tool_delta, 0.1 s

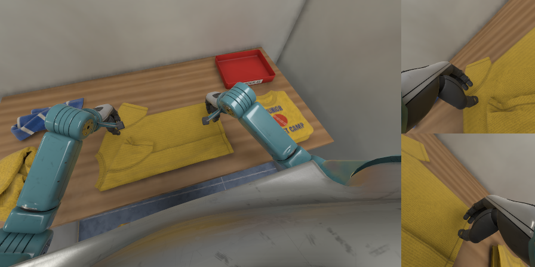R 46 511 360, 0 100 0, -31 0 95, 27, tips 15 26 124, 21 68 125, 4 68 125. L -301 500 299, 1 100 0, 27 -1 -96, 28, tips 15 -25 124, 21 -68 126, 4 -68 125. Base. Head -18 61. Camera 565, 0 88 48, 100 0 0

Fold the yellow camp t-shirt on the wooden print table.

R493528503500500500501t500500500i500500500m500500500 L507457501501500500501t500500500i500500500m500500501 B500500500
